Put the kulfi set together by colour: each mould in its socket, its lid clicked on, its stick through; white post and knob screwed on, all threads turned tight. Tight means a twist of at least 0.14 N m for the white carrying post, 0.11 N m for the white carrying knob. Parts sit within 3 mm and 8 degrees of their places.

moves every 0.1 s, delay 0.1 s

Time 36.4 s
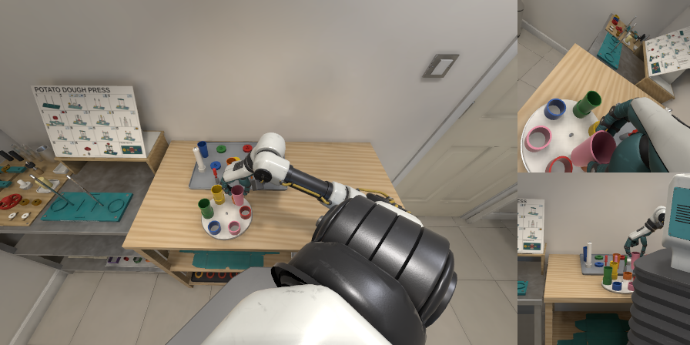C550 R480639344501600500401500516035t515521625i524571625m506572625r490543556l478542551e570612302 E456550

R490514465499488500500
R493512477499492500500
R496509487500495500500
hold
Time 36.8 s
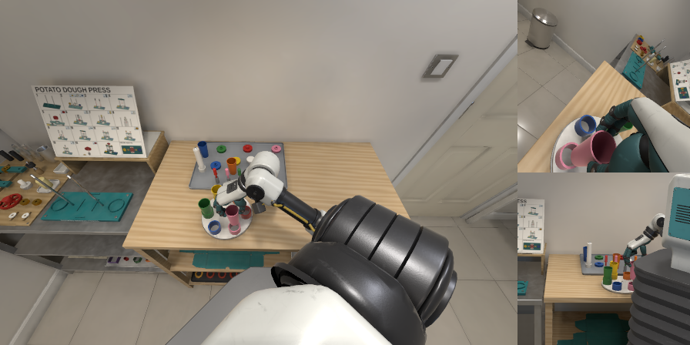C550 R476645328500600500400500496035t515521625i524571625m506572625r490543556l478542551e560625288 E456550

hold
hold
hold
hold
hold
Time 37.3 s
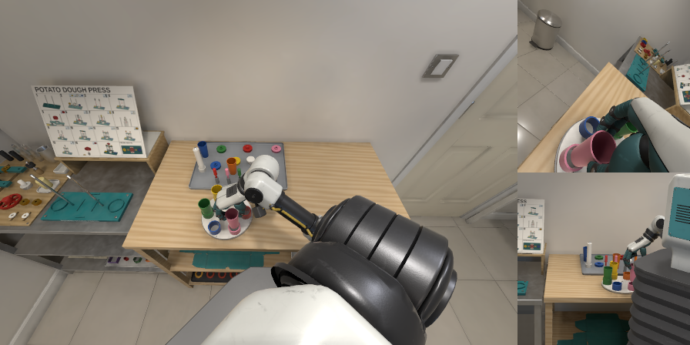C550 R476647327500600500400500494035t515521625i524571625m506572625r490543556l478542551e558626285 E456550

R497499500
R497500501
Rt500512497
hold
hold
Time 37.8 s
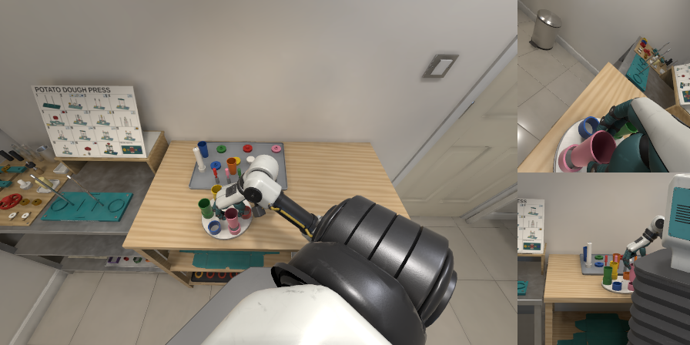C550 R475647327500600500400500494035t515521625i524571625m506572625r490543556l478542551e558627285 E456550

hold
R498503499
R498508499
R498513499
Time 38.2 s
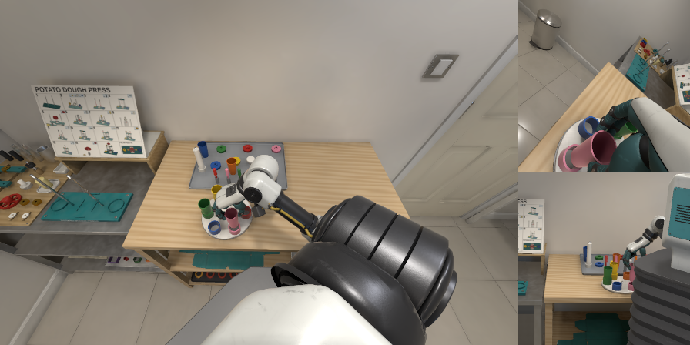C550 R475647327500600500400500494035t515521624i524571625m506572625r490543556l478542551e557627285 E456550

R499515500
R499517500
R499516500
R499513499
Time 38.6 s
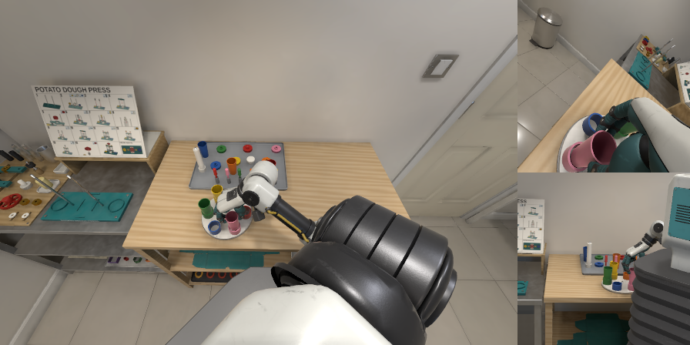C550 R475653327500600500400500494035t515521624i524571625m506572625r490543556l478542551e556629281 E456550

R499508499
hold
hold
Rt500509498i500496499m500495498
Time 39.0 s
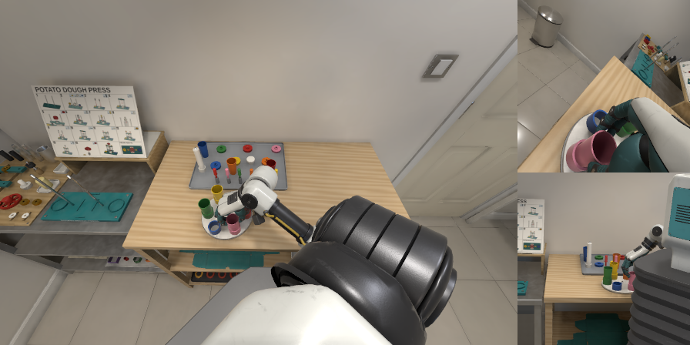C550 R475657327500600500400500494035t515521624i524570625m506571625r490543556l478542551e555629279 E456550

Rt500503500i500499500m500498500
R498499500t500499500i500501500m500501500
R498497500t500497500i500504500m500504500
R498490501t500496500i500506500m500505500
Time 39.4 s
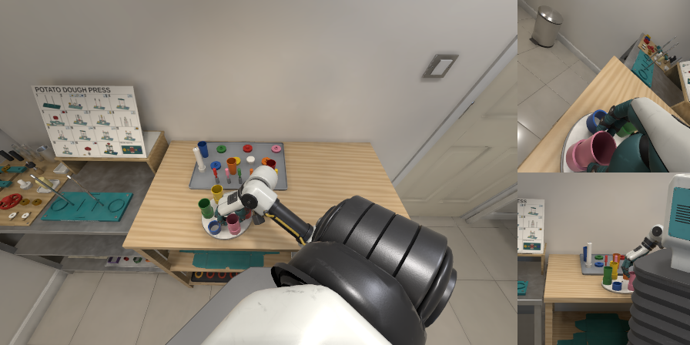C550 R475657327500600500400500494037t514519624i524571625m506572625r490543556l478542551e555629279 E456550

R499484503499501500500t500491500i500510500m500510500r500498504l501498503
R498482512500504500500t500493500m500508500r500499503l500499503
R497484522500507500500t501496500m500505500r500498506l500498505
R494485535500512500500l500499503
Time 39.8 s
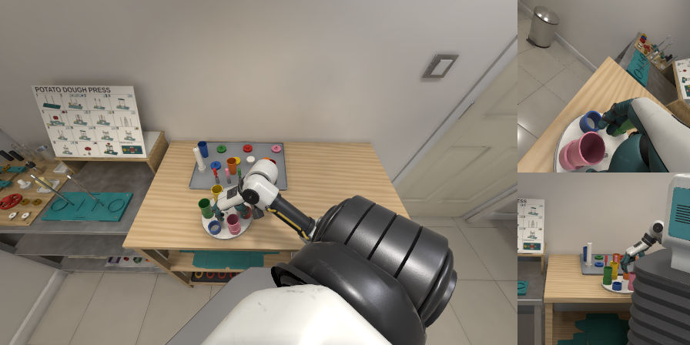C550 R475653329500600500400500496054t514512624i524580625m506581625r490542559l478541553e556628283 E456550

R493487545500515500500r500500504
R492489552500518500500r500500502l500500502
R493491556500519500500r500500502
R493492557500519500500r500500502
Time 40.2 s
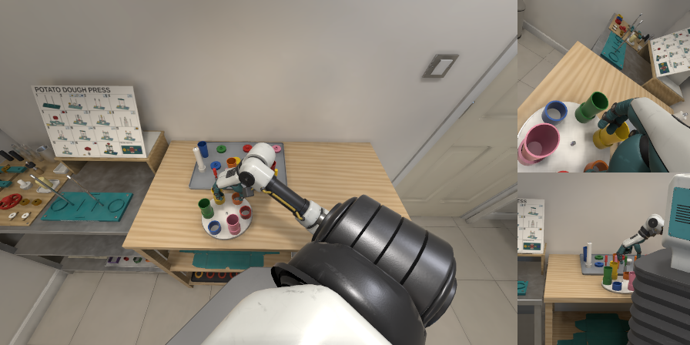C550 R473648348500600499402500518056t515511624i524582625m506582625r490541563l478540557e554625294 E456550

R493493557501519500500r500500502l501500501
R492495557501519499500l501500501
R492496557501520499500r500499501
R493497557501520500500l500499501
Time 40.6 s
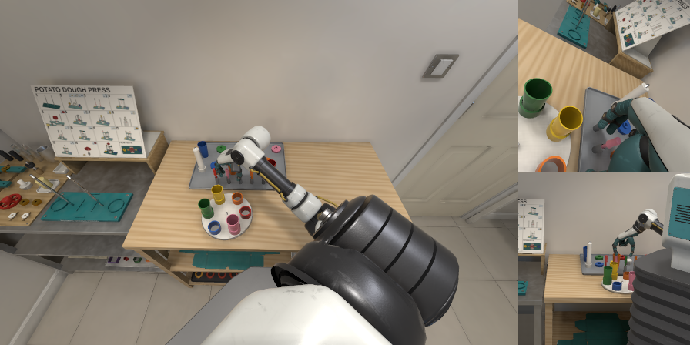C550 R470646371500600499410501543056t515511624i524582625m506582625r490541566l479540559e544623304 E456550

R493499555501519500500
R494504549501517500500
R494508541501514499500
R496510529501510499500
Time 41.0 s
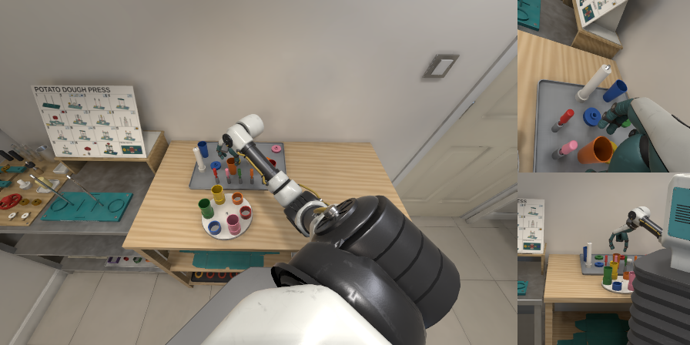C550 R468647392500600499423501564056t515511624i524582625m506582625r490540566l478539560e530620312 E456550

R497510517502506500500
R499507507502503500500
R500502501
hold
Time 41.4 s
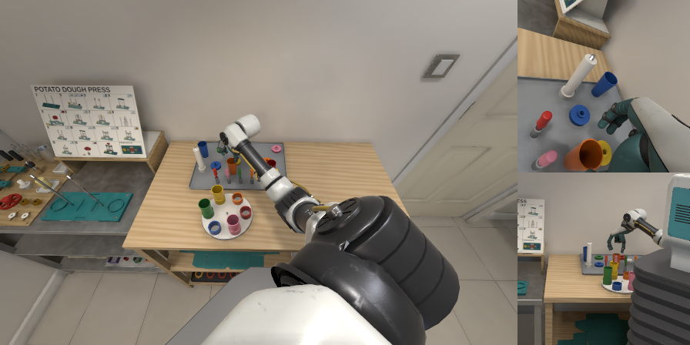C550 R468650399500600500428500569056t515511624i524582625m506582625r490540566l478539560e524618315 E456550

R500499498500500500500
hold
R500501498
R500506498
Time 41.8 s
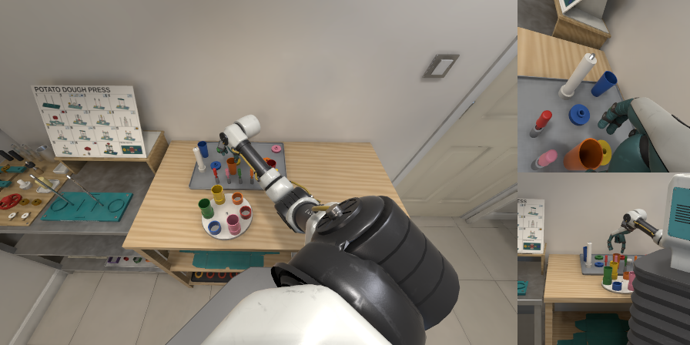C550 R468651399500600500428500569056t515511624i524582625m506582625r490540566l478539560e524618315 E456550

R500512498
R500515498
R500515498t500505500i500495500m500495500
R501512498
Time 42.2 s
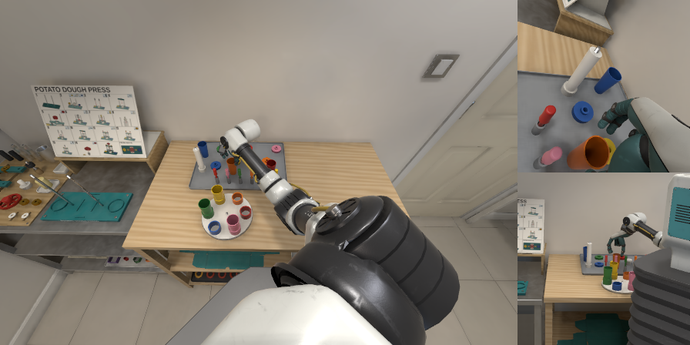C550 R468656398500600500428500569056t515511624i524582625m506582625r490540566l478539560e523619314 E456550

R500507498t500505500i500495500m500495500
R500503498t500504500i500495500m500495500
R500501499t500504500i500495500m500495500
Rt500504500i500495500m500495500
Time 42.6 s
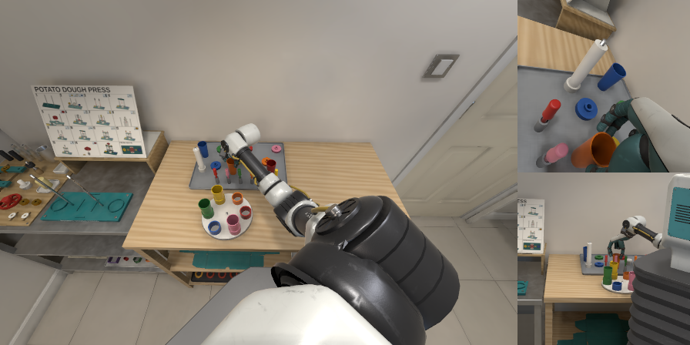C550 R468659398500600500428500569043t516517624i524575625m506575625r490540566l478539560e523620313 E456550

R500498499t499504500i500495500m500495500
Rt499504500i500495500m500495500
Rt500499500i500495500m501500500
Rt500504499i499499500m500498499
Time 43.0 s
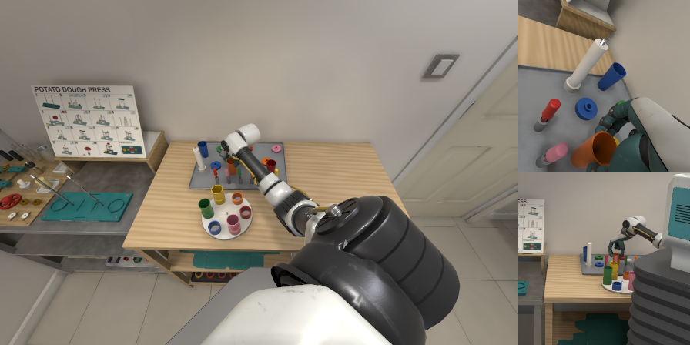C550 R468659398500600500428500569036t515519625i524569625m506571626r490540566l478539560e523620313 E456550

Rt501510498i499498499m500496498r500500498l501501498
Rt501514498i499497499m500495498r500500497
Rt501510499m500496499r500500497l501501497
R501497498m500495499r500500497
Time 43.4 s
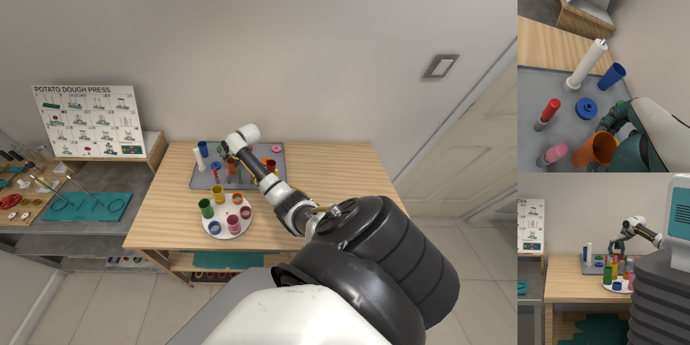C550 R468659398500600500428500569035t515520624i524570625m506571625r490540564l479539558e523620313 E456550

Rr500500497l500500498
R501497498r500500497l500500498
hold
Rr500500497l500501498
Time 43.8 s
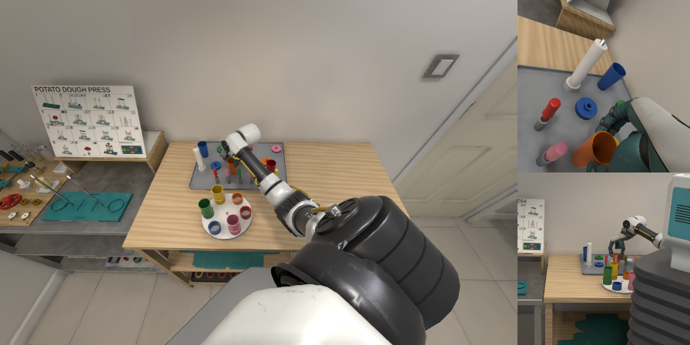C550 R468659398500600500428500569035t515520624i524570625m506571625r490540561l479540555e524620313 E456550

hold
R500497499t500509498r500501497l500501498
R500488499
R500478498
R500469498r499501499l500501499
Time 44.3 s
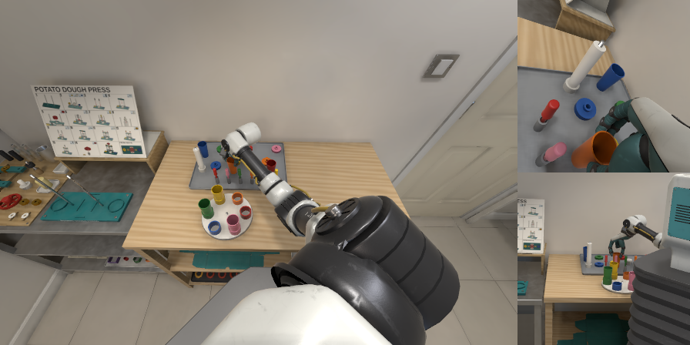C550 R468657398500600500428500569035t515520624i524570625m506571625r490541557l478541552e524620313 E456550

R500465498
R500462498
R501461496r500502499l500500499
R502462491
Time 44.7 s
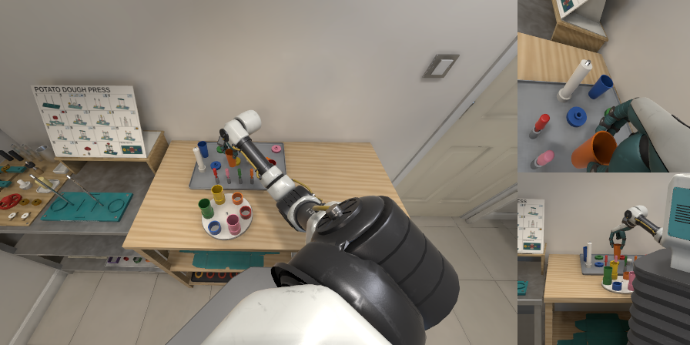C550 R468644398500600500428500569035t515520624i524570625m506571625r490542556l478542551e525618315 E456550

R503465484
R504471475500501500500
R506478469t500510498i500495499m500494498
R507486464t500512498i499494499
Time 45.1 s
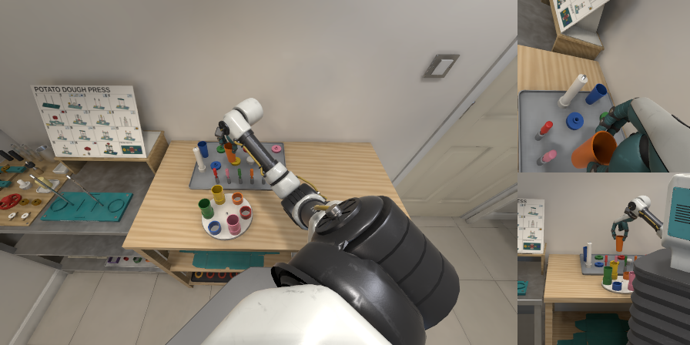C550 R470632391500600500429500570035t515520624i524570625m506571625r490543556l478542551e528617316 E456550

R508493461499501500500t500513498m500493498
R508501460
R507507460499501500500
R507515460500501500500
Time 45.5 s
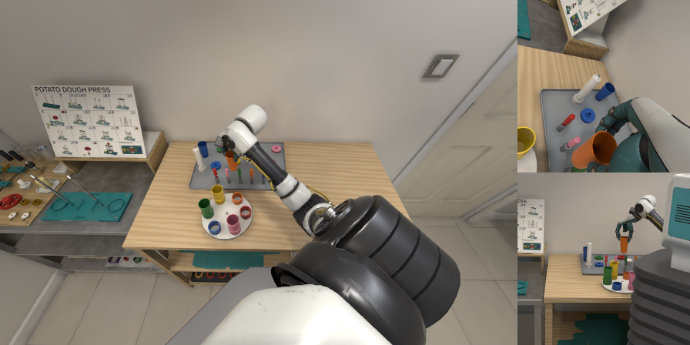C550 R472630379500600500430500571035t515520624i524569625m506571625r490543556l478542551e536621311 E456550

R507521461
R506525466500501499500
R505526472
R503525479499501500500
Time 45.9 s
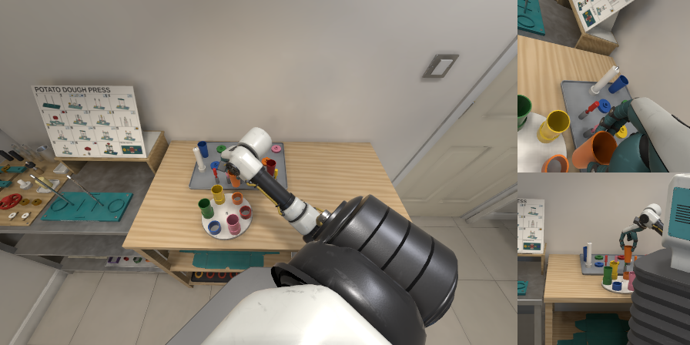C550 R475637364500600500431500572035t515520624i524569625m506571625r490543556l478542551e542627298 E456550

R502522487
R500513494
R500505497
hold
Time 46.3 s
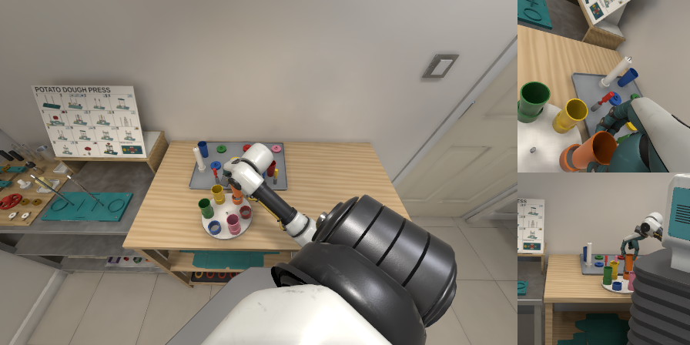C550 R476646359500600500431500573035t515520624i524569625m506571625r490543556l478542551e544630289 E456550

R499499499
hold
R498501499
R497505499
R497510499501500500500
R498515499
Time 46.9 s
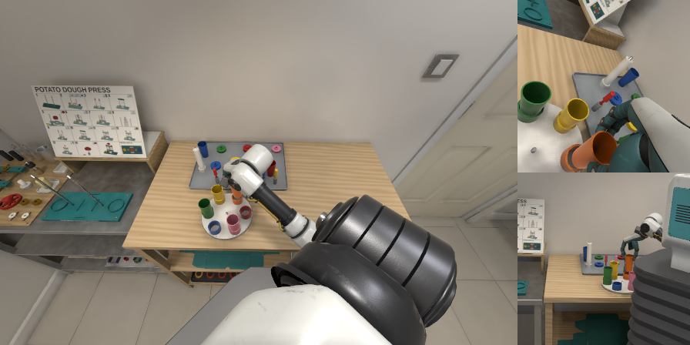C550 R476648358500600499431500573035t515520624i524569625m506571625r490543556l478542551e543630288 E456550

R499517499
R499517499
R499514499
R499510499
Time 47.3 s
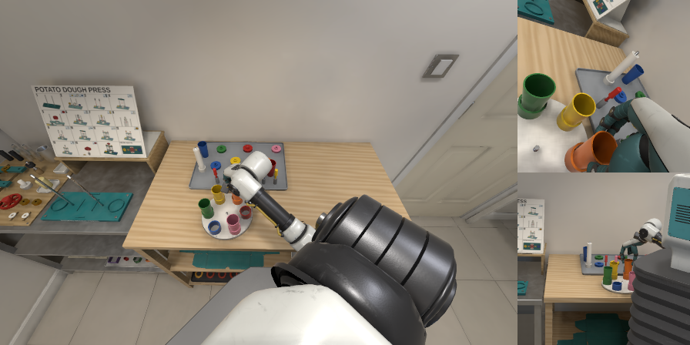C550 R476654358500600500431500573035t515520624i524569625m506571625r490543556l478542551e542632285 E456550

R500506499
hold
hold
hold
